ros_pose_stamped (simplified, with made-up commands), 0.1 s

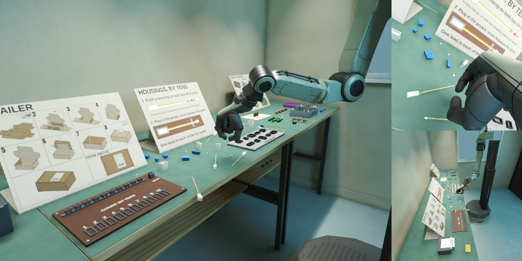R 435 381 867, 0 1 -100, 99 -16 0, 2, tips 23 41 129, 24 71 130, 8 52 90, -13 48 79. Base. Camera -90 1137 1157, 65 -71 -26, -74 -67 -2
pose: {position: {x: 0.4347, y: 0.3812, z: 0.8674}, orientation: {x: -0.762, y: -0.648, z: -0.002, w: 0.003}}
gripper: {position: 0.0017}
thumb: {thumb_x: 0.0225, thumb_y: 0.0410, thumb_z: 0.1291}
index: {index_x: 0.0243, index_y: 0.0712, index_z: 0.1304}
middle: {middle_x: 0.0079, middle_y: 0.0524, middle_z: 0.0899}
ring: {ring_x: -0.0132, ring_y: 0.0481, ring_z: 0.0793}
base: {forward: 0.0000, left: 0.0000, turn_left: 0.000}

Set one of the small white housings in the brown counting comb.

pose: {position: {x: 0.4364, y: 0.3608, z: 0.8513}, orientation: {x: -0.837, y: -0.547, z: 0.002, w: 0.001}}
gripper: {position: 0.0016}
thumb: {thumb_x: 0.0225, thumb_y: 0.0411, thumb_z: 0.1291}
index: {index_x: 0.0242, index_y: 0.0712, index_z: 0.1304}
middle: {middle_x: 0.0076, middle_y: 0.0523, middle_z: 0.0896}
ring: {ring_x: -0.0132, ring_y: 0.0481, ring_z: 0.0792}
